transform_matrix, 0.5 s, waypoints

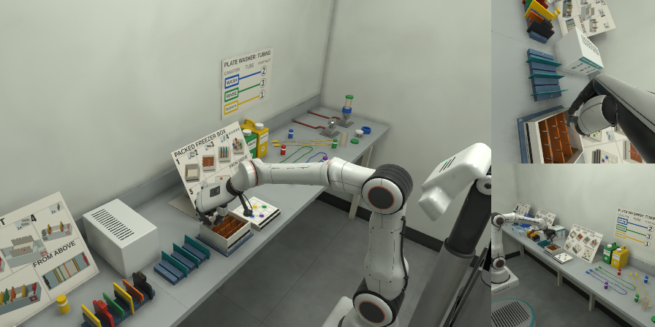R 657 48 98, 20 -27 -94, 76 65 -3, 0, tips 22 53 177, 23 80 178, 9 62 106, -14 57 94, -30 55 85. Base. Camera -37 800 945, 51 -69 -50, -79 -62 4
matrix: -0.615 0.763 0.200 0.657 0.712 0.646 -0.274 0.048 -0.339 -0.026 -0.941 0.098; gripper: 0.000; thumb: 0.022 0.053 0.177; index: 0.023 0.080 0.178; middle: 0.009 0.062 0.106; ring: -0.014 0.057 0.094; little: -0.030 0.055 0.085
base: 0.000 0.000 0.000

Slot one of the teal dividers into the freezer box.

matrix: -0.867 0.368 0.336 0.667 0.369 0.927 -0.062 0.097 -0.335 0.070 -0.940 0.096; little: -0.029 0.056 0.085
